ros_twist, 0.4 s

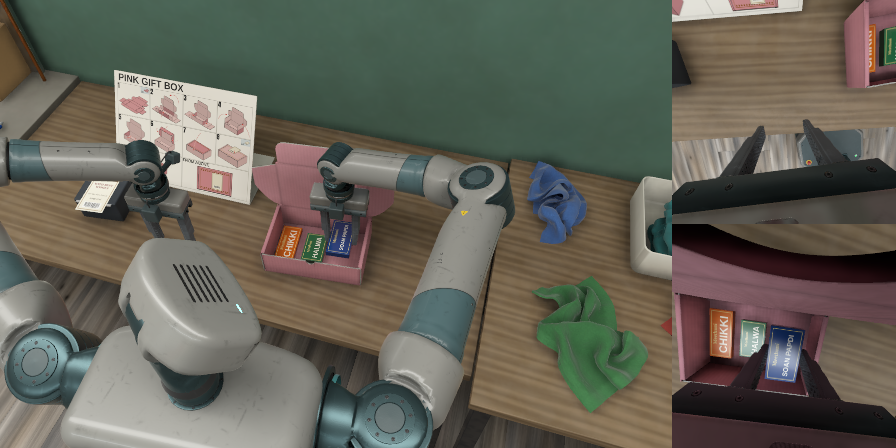R 636 -53 860, 0 0 -100, 0 -100 0, 57. L 512 318 922, 0 0 -100, -2 -100 0, 70. Base. Camera -170 -242 1972, 60 15 -79, 20 -98 -3

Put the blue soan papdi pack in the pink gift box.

right_twist: {linear: {x: 0.001, y: -0.001, z: -0.101}, angular: {x: 0.00, y: 0.00, z: 0.00}}
right_gripper: {position: 0.053}
left_twist: {linear: {x: 0.000, y: 0.000, z: 0.000}, angular: {x: 0.00, y: 0.00, z: 0.00}}
left_gripper: {position: 0.070}
cmd_vel: {linear: {x: 0.000, y: 0.000}, angular: {z: 0.000}}
